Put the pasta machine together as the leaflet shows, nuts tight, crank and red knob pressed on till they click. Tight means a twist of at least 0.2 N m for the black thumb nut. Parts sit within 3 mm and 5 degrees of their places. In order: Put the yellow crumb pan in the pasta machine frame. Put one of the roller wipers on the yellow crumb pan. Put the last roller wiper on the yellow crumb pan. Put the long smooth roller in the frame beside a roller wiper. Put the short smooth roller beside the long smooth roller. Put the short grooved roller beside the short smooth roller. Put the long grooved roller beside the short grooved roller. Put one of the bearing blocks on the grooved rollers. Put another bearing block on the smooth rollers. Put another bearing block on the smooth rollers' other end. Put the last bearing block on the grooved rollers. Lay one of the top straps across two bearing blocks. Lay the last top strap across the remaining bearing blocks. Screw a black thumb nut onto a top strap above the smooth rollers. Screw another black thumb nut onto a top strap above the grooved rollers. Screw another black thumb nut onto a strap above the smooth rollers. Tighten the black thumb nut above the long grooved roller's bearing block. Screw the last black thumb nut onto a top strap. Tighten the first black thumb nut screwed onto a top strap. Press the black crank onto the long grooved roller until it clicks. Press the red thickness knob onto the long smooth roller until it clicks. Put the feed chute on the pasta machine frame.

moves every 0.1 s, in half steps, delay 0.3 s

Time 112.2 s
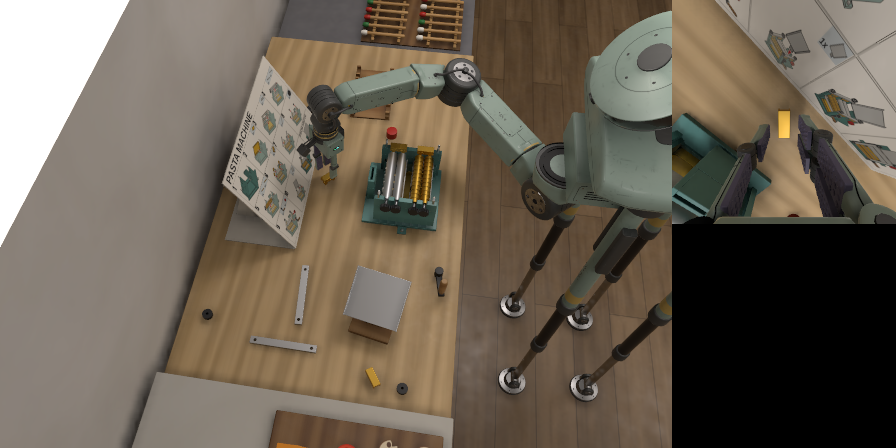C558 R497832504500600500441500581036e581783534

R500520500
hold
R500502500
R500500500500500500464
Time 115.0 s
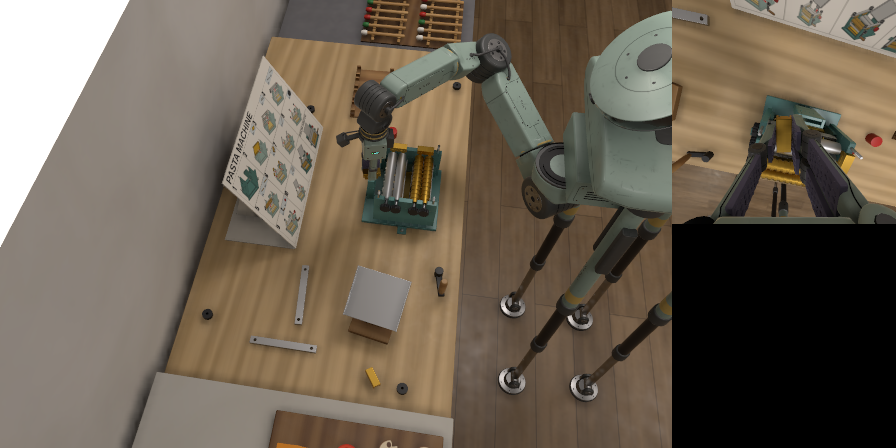C558 R529801477499600500498500600018e596763534

R515550486498512499500e489538514
R501532498498504499500
R500512500
hold
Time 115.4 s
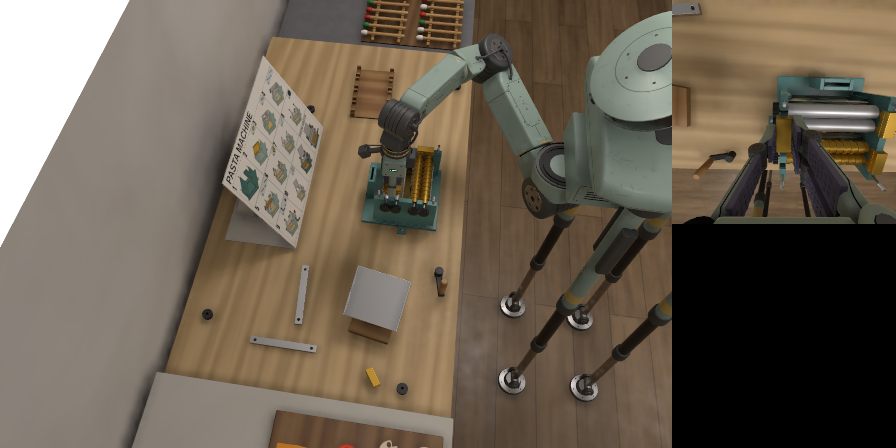C558 R538809471500600500516500599018e596767537

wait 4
R499502502
R501506503499502502500
R501516503
R502524501
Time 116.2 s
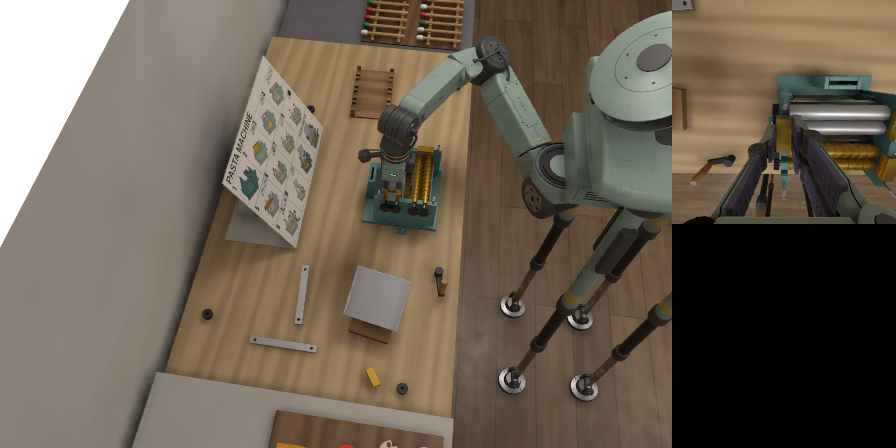C558 R538811471500600500516500599018e596768537

R500522500
R500512500
R500504500
R499502497
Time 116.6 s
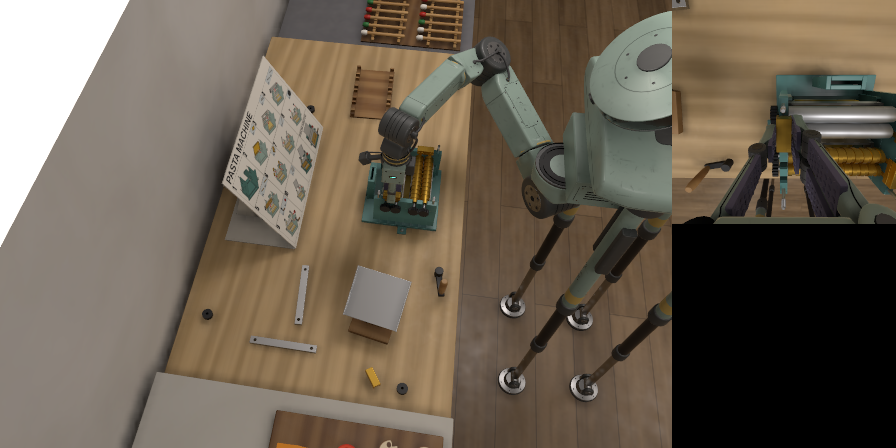C558 R538815471500600499517501599018e597770538

R499502497
hold
R500502500
R502504501
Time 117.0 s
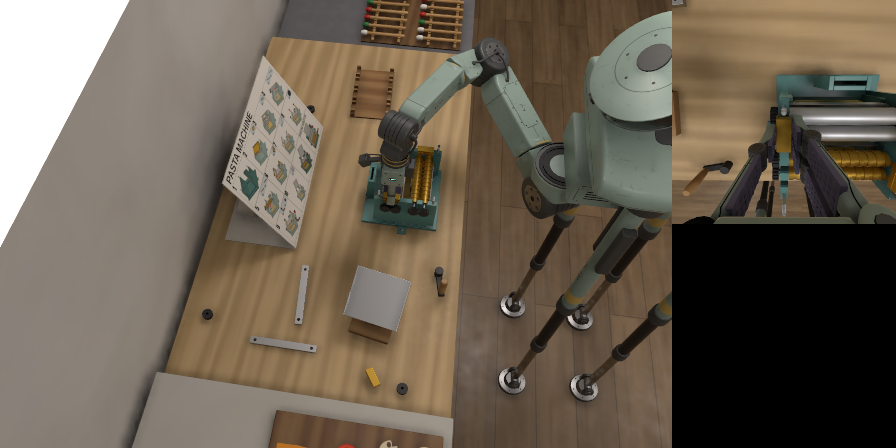C558 R538816471500600499517501599018e597770538

R502504501
R499504502
hold
R500500500
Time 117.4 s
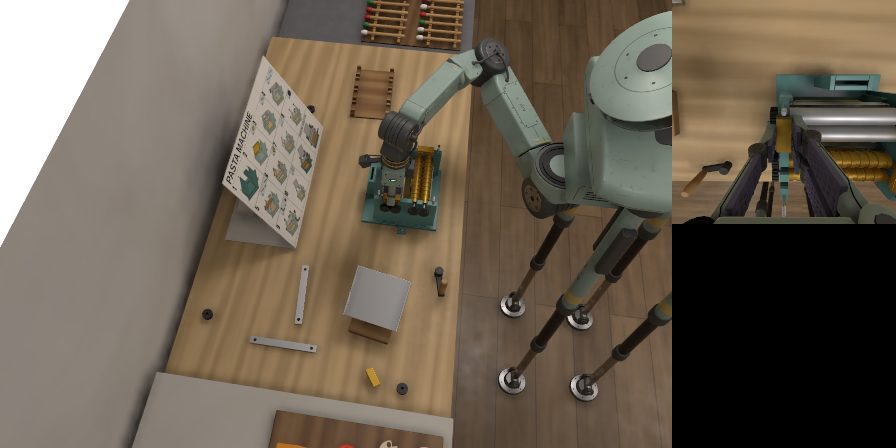C558 R538816471500600499517501599018e597770539

hold
hold
R500500500500500500511
hold
hold
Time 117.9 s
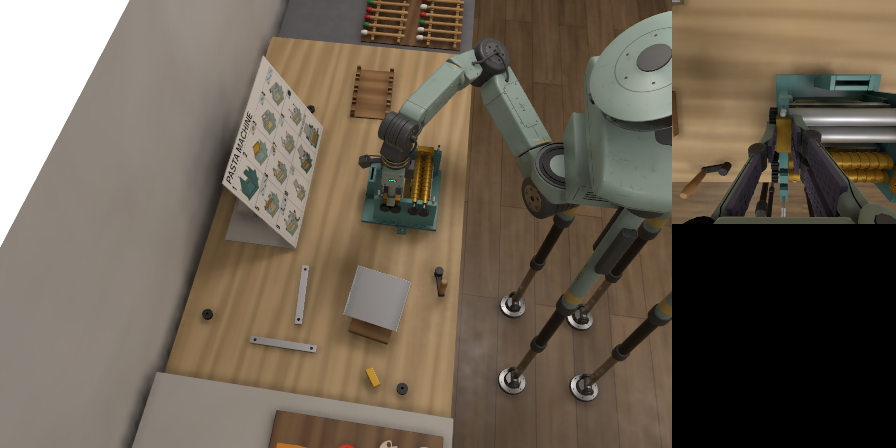C558 R538817471500600499517501599018e597770539

hold
hold
hold
R500478500
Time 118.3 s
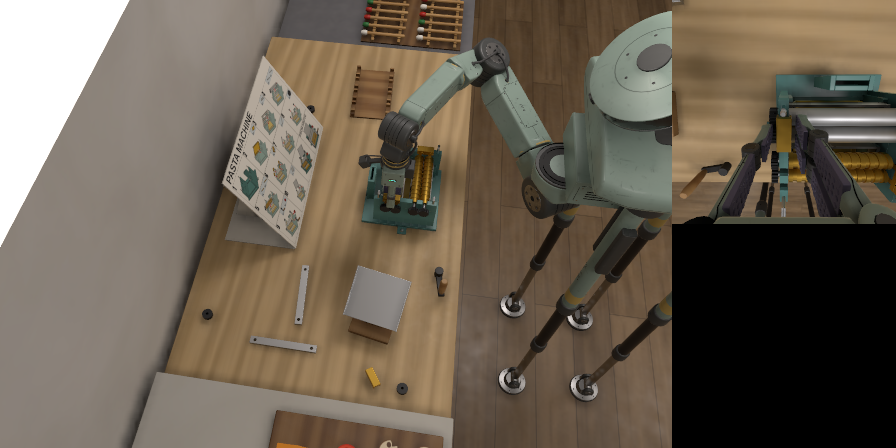C558 R538817471500600499517501599029e597770539

R500456493500502500507
R496448467500510500500
R491454437500518500500e461464460
R487464413500522500500e433482448
R486472398500524500500e425486439
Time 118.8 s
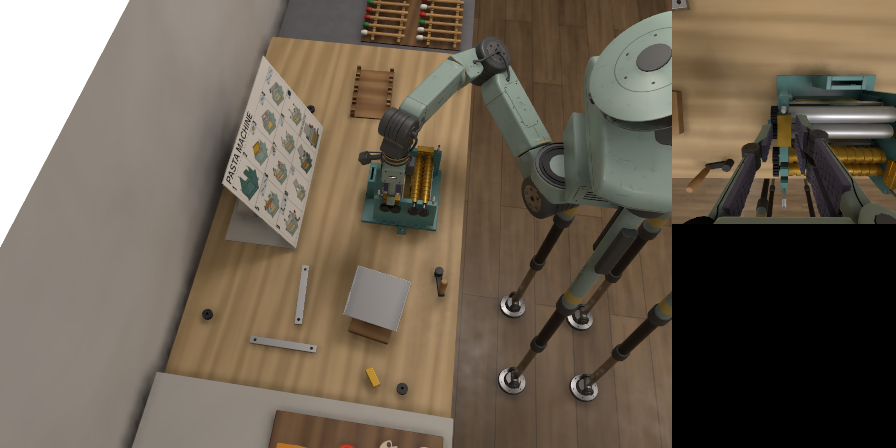C558 R538811470500600499519501598031e596766536

R485478393500526500500e420494431
R486480396500528500500e427492428
R485484393498528499500e425502422
R485488393500526500500e437494418
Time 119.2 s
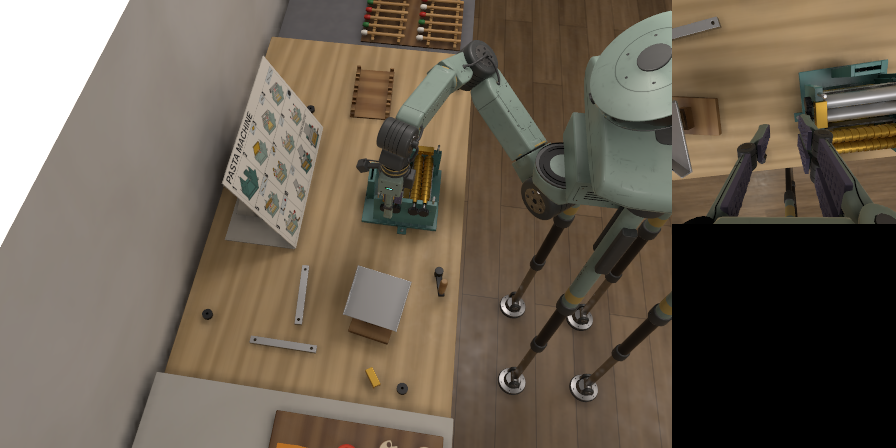C558 R535803450500600500535500594036e580762523

R485496393499526502500e442500414
R485502393499528502500e445508413
R485514393498528499500e453504411
R484520395500526500500e463500410
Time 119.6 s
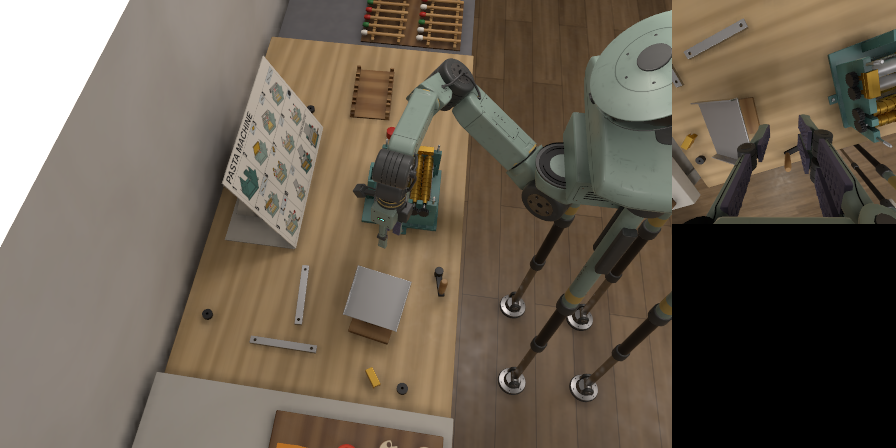C558 R532800427500600500553500585036e566761505

R486526398499526502500e459522413
R486534396499526502500e462530412
R484542402499524502500e473522414
R485546400499524502500
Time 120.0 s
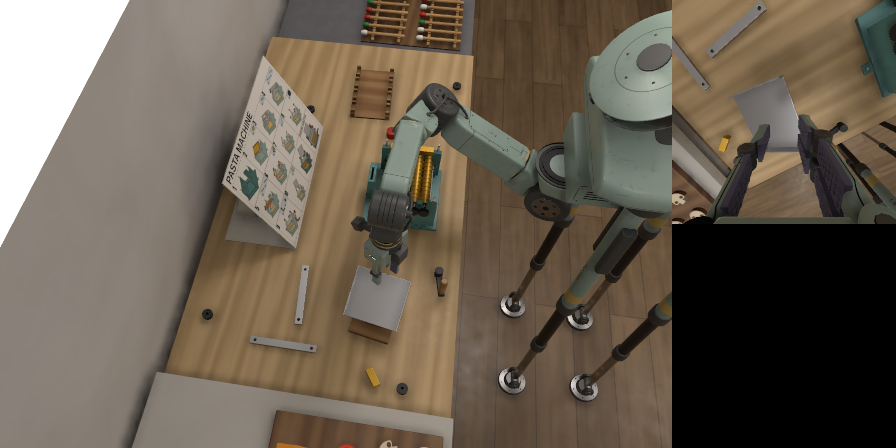C558 R529803404501600500569499572036e556764484

R486546403499526502500
R487546406497524501500
R487550406497524501500
R487552417499522502500
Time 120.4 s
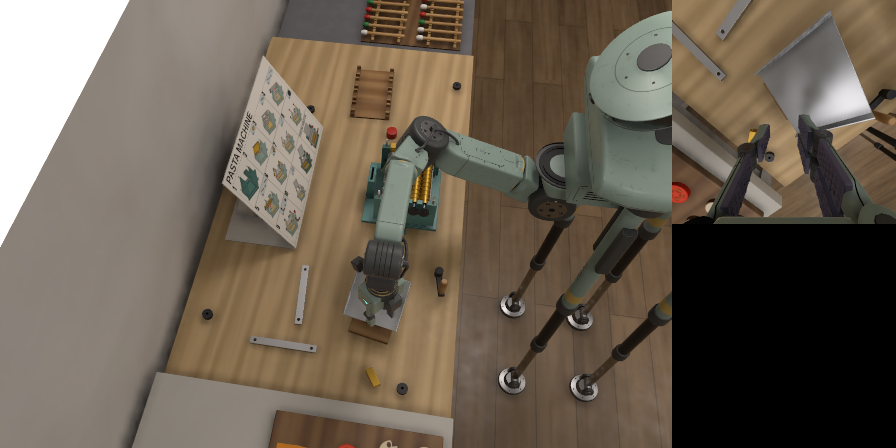C558 R526812382500600501582499558036e551768464

R491556445499514502500
R494552475499508502500
R497534493
hold
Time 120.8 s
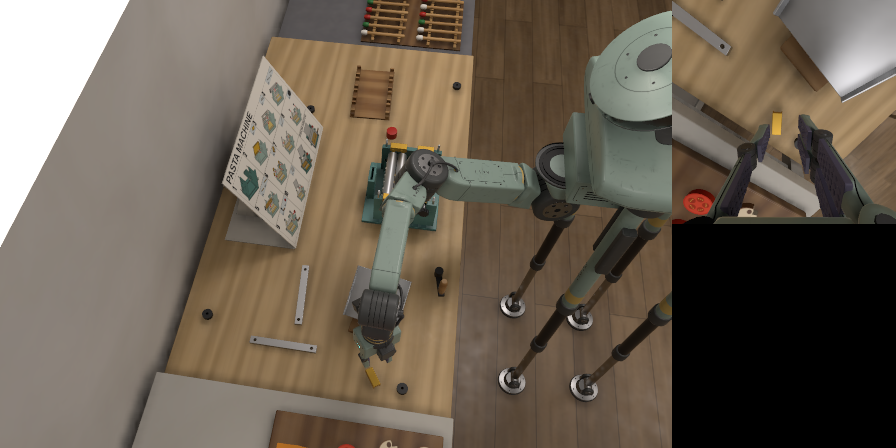C558 R523822363501600501590499543036e551774448

hold
hold
hold
R499516502
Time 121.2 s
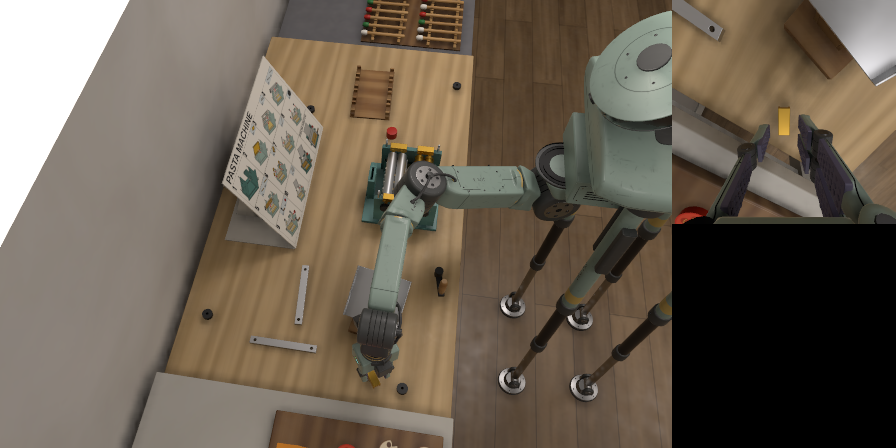C558 R523828361500600500591500541036e550775447

R499532502
R499540502
R500538500
R500530500
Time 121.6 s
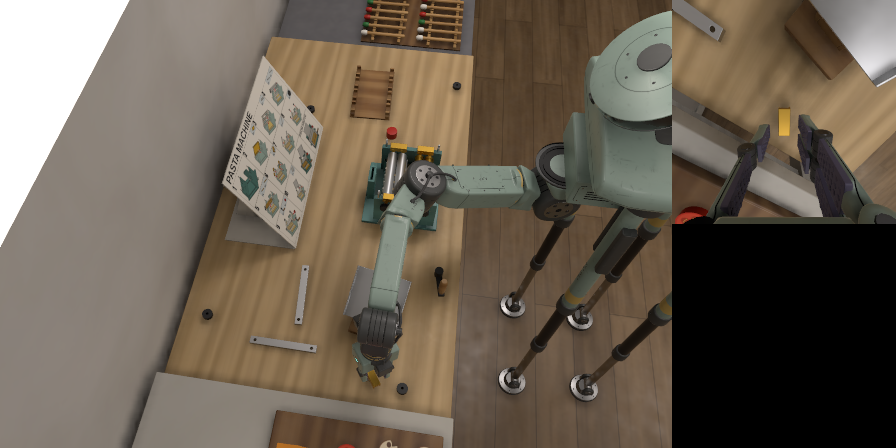C558 R523831362500600500591500541036e549777448

R500520500
R500510500
hold
hold
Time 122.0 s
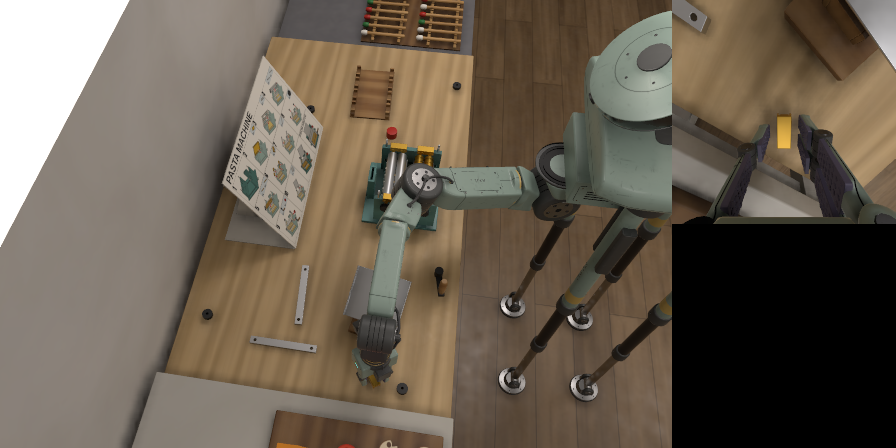C558 R523838362500600500591500541036e548780448

R500500500500500500464
hold
hold
hold
hold
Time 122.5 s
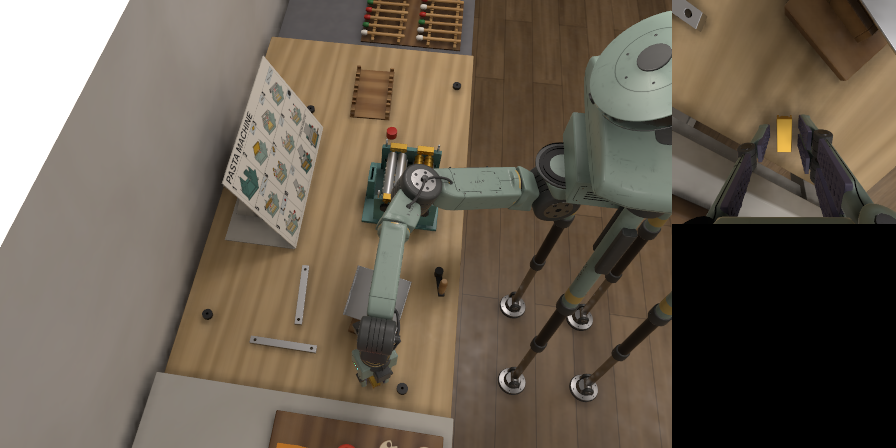C558 R523839362500600500591500541034e548780449

hold
hold
hold
hold
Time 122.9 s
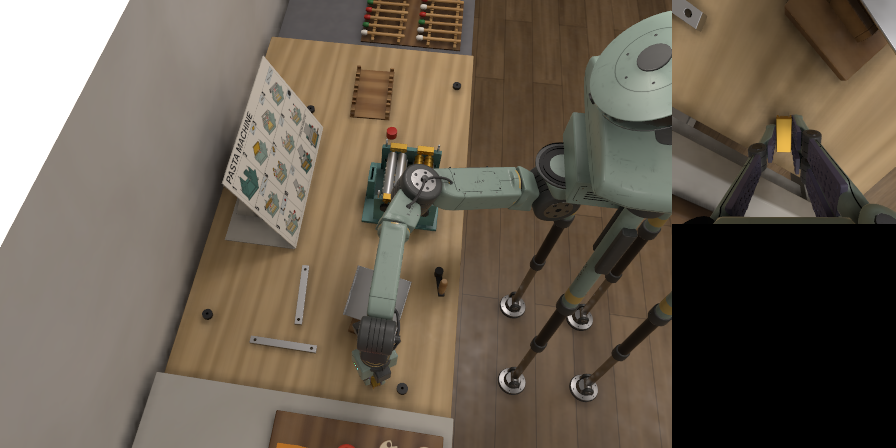C558 R523839362500600500591500541018e548780448

hold
R501472503500496500500
R502446508500494500500
R505424522500490500500
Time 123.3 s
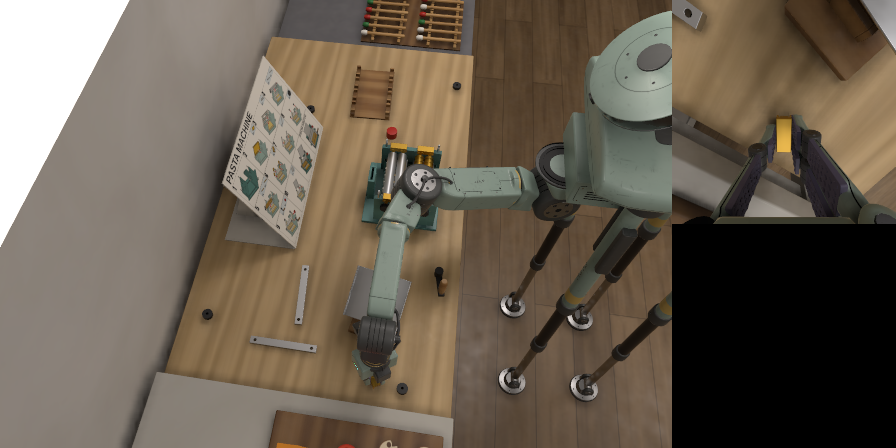C558 R523839362500600500591500541018e548780448

R513416540500484500500
R520422561500480500500
R525436575501478498500e505474573
R525444583501478498500
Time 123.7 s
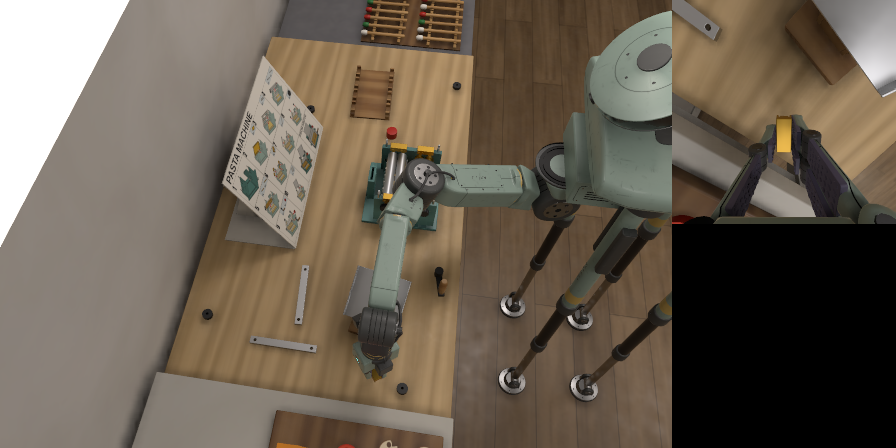C558 R524826365500600500589500546018e550773453

R526446585501480498500
R526444588501478498500
R528446589501478498500
R526454588501478498500
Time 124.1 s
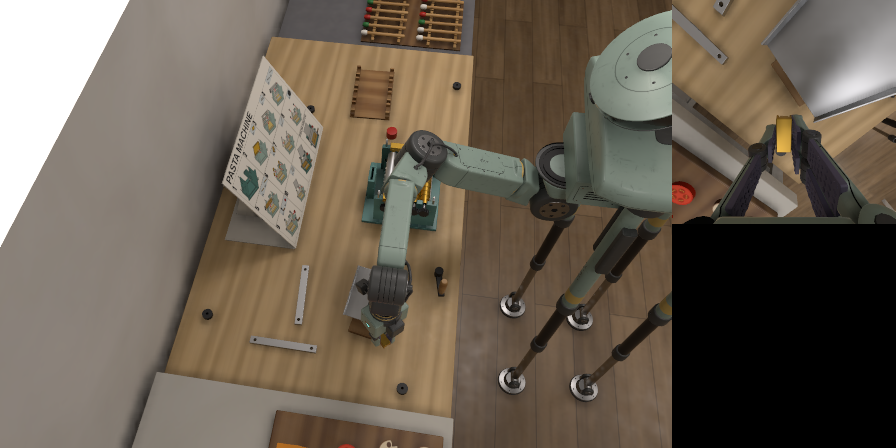C558 R529813381499600499580501560018e552767470

R529458592501476498500
R529464595501476498500e524504580
R530472597503476499500e526512581
R530482597501476498500
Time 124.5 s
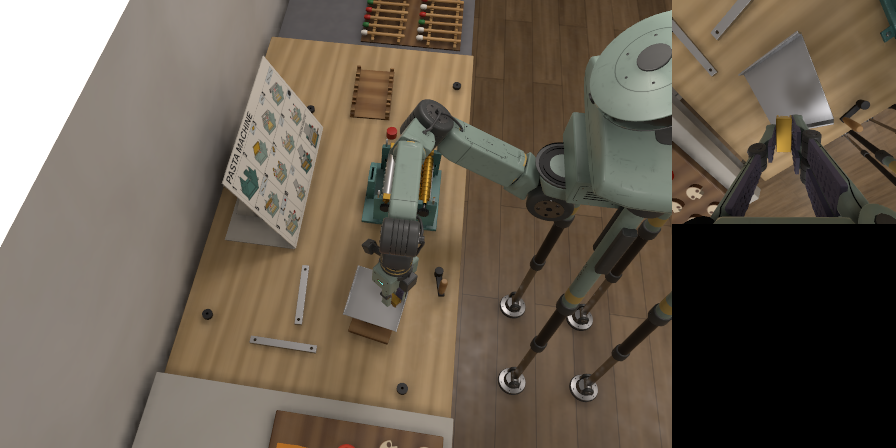C558 R535802400500600499569501572018e557763488

R532490598501474498500
R532498603501474498500
R530506602501474498500e555512587
R529512599501476498500e565510586
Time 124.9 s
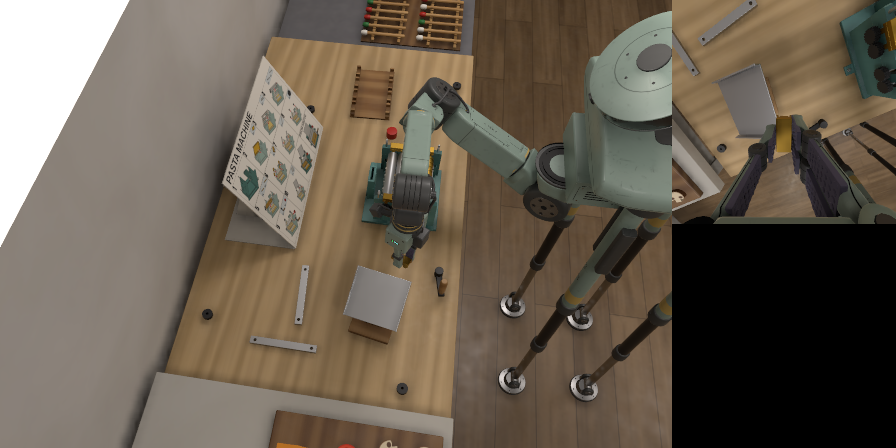C558 R541796421499600499555501583018e564766506

R532518598503476499500e574508582
R531522600501474498500e587508580
R530524597501476498500e591508573
R529528592501478498500e594508566
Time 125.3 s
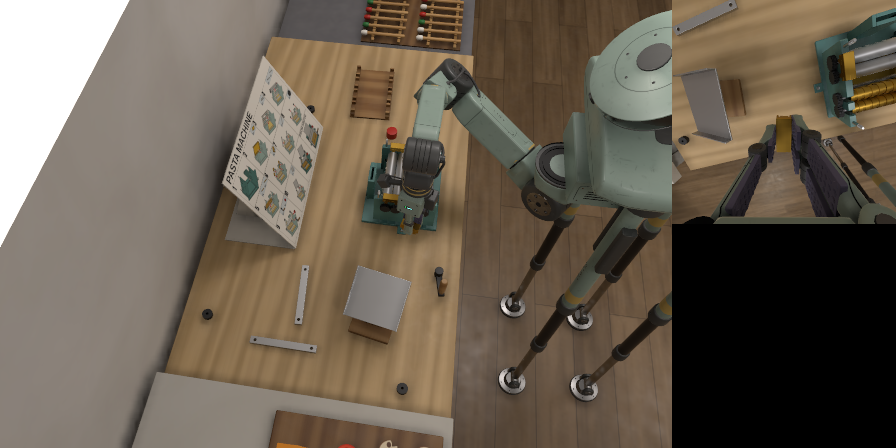C558 R548798443499600499538501592018e578769525

R524532580501480498500e589506554
R516542551501486498500e568502534
R507544520500492500500e535504516
R501528503e509506505
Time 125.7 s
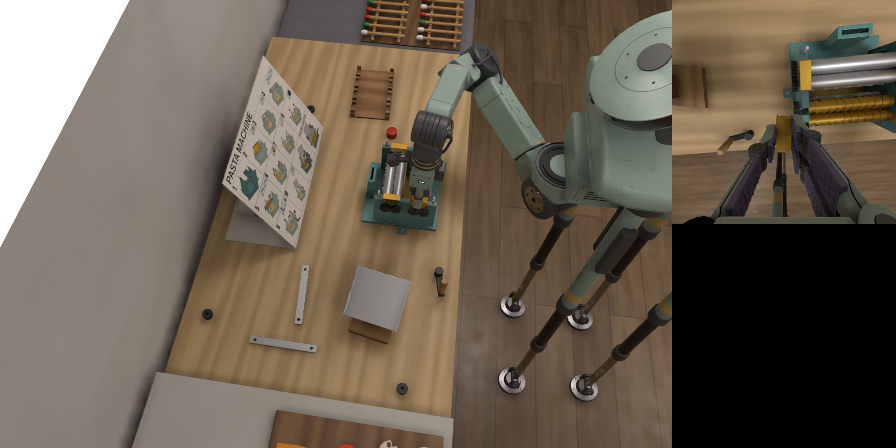C558 R554803463500600500522500598018e598771540

R500508500
hold
R500498500
hold
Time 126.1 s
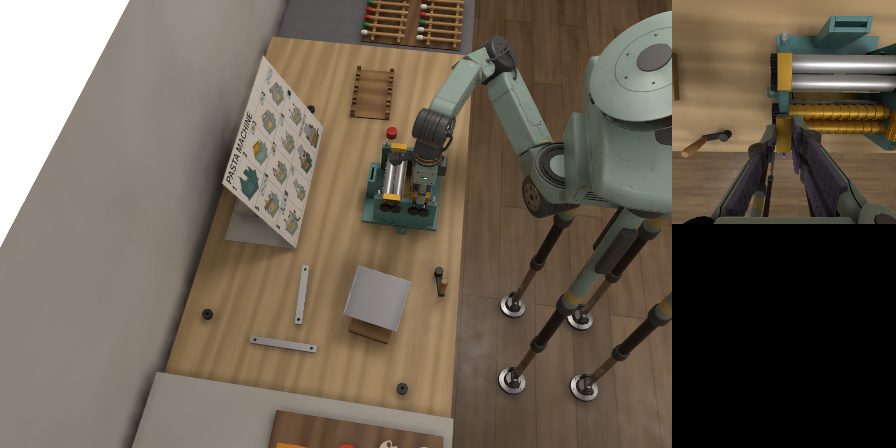C558 R556811468500600500516500599018e602772542

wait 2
R500502500
R500508500497502501500
R500516500
R499522502
R501520503
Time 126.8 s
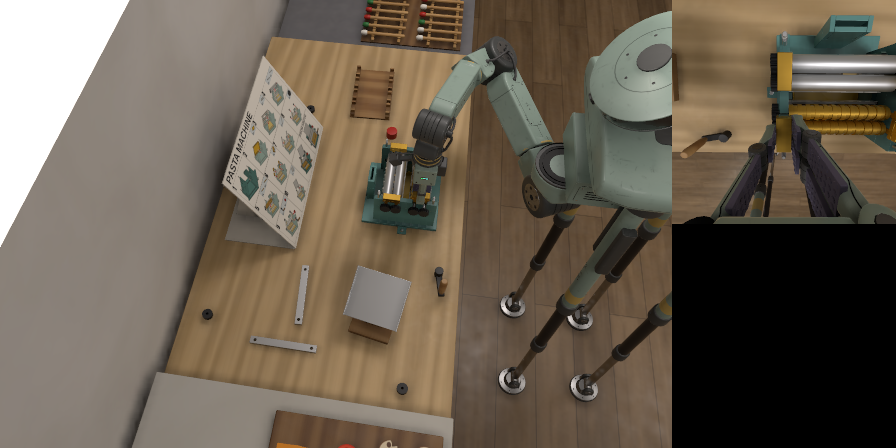C558 R556811468500600499517501599018e603773542

R502512501
R500506500
R499502497
R498502496
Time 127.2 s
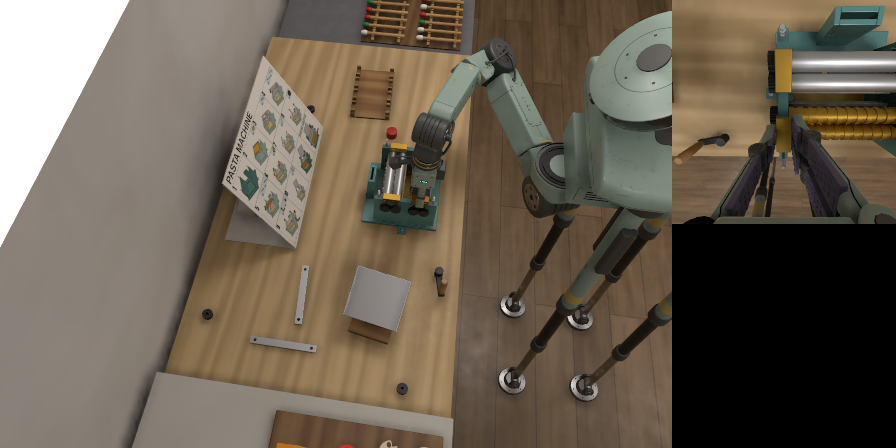C558 R556815468500600499517502599018e603775543

hold
R500502500
R502504501
R502504501
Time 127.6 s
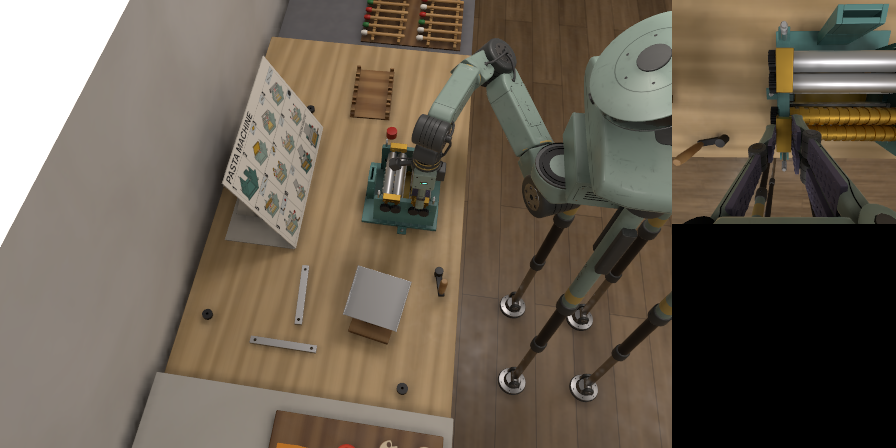C558 R556816468500600499517501599018e603775543

R499504502
hold
hold
hold
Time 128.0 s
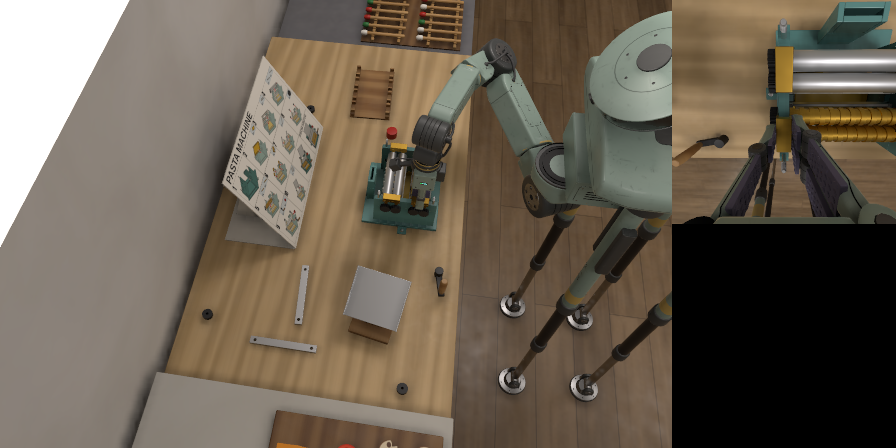C558 R556817468500600498517502599018e603775543

R500500500500500500511
hold
hold
hold
hold
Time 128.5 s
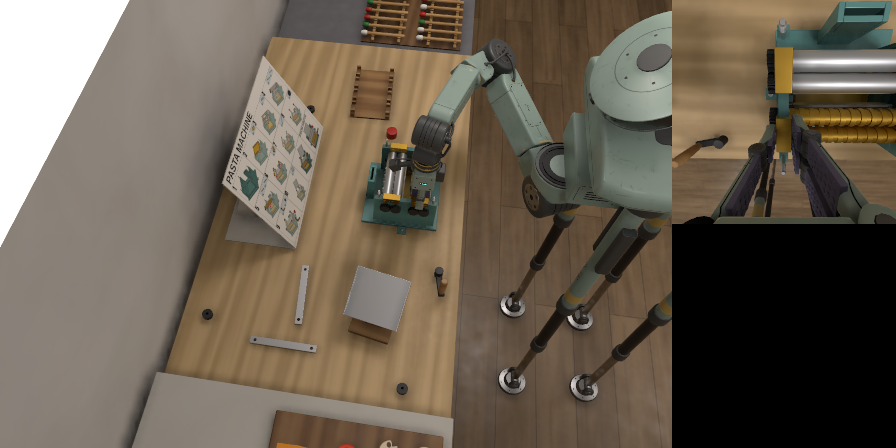C558 R556817468500600498517502599022e603776543

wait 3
R500478500500502500500
R497454498500506500505
R478440487500522500500
R455444473500538500500
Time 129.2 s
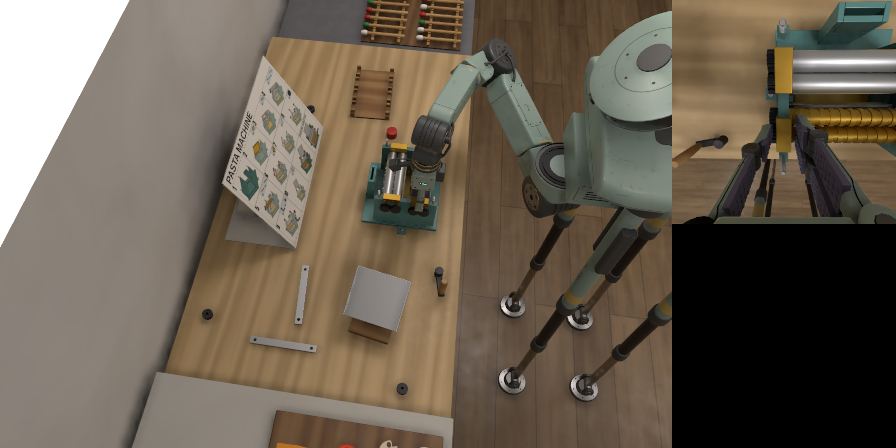C558 R556817468500600498517502598029e603775543

R433474460500546500500e451454454
R418508451500548500500e421490453
R409526445500548500500e414500449
R409530445500548500500e418508446
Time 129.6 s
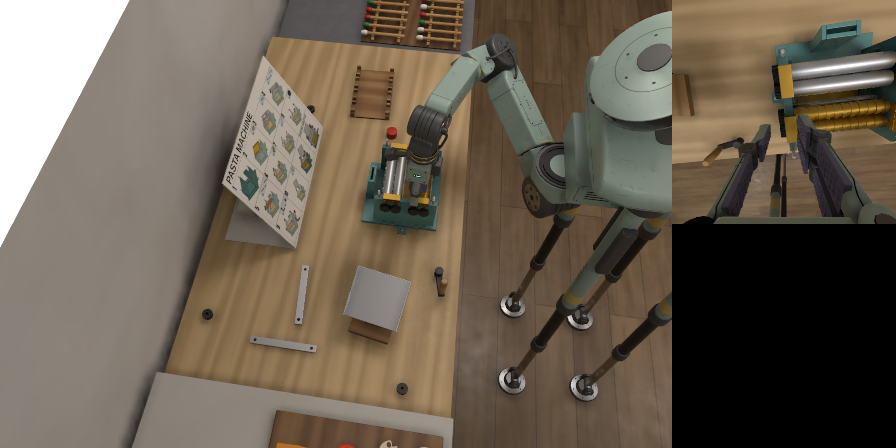C558 R549805464500600499536501593034e597764536

R410528444502548501500e417518443
R408530443502550501500e423514438
R409530445499548502500
R409528445499548502500
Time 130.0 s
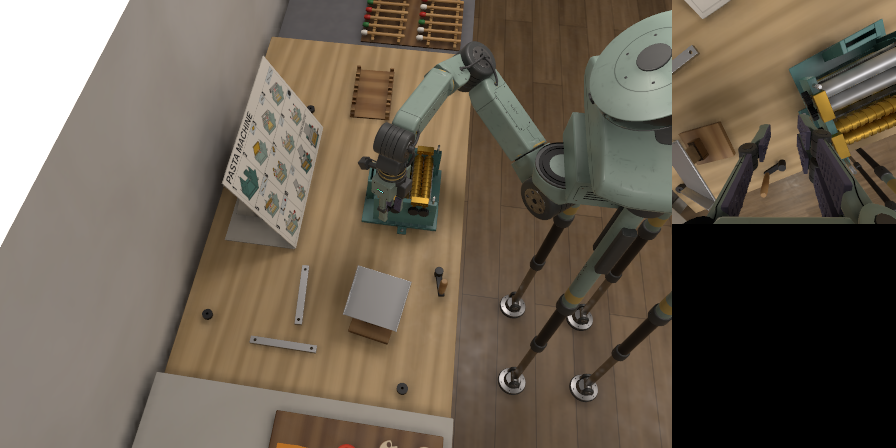C558 R530810453501600499567500574034e578766524

R407530444501550503500e433530429
R408532443501550503500e433538425
R408534443499548502500e442530418
R410530444501548503500
